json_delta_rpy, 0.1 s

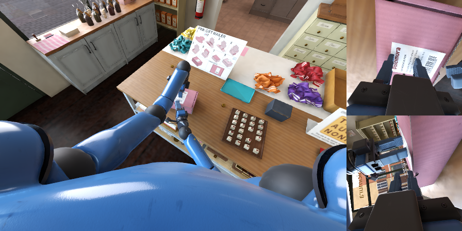R 542 10 101, 96 25 -10, -11 4 -99, 18. L 647 -17 89, 3 -1 -100, -96 27 -3, 46. Base. Camera 94 5 746, 48 3 -88, 7 -100 0

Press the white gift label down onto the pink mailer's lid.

{"right": {"position": {"x": -8.7, "y": -4.4, "z": 3.1}, "rotation": {"roll": 0.0, "pitch": 0.0, "yaw": -0.5}, "grip": 0.53}, "left": {"position": {"x": 0.1, "y": 0.0, "z": 0.4}, "grip": 0.50}}
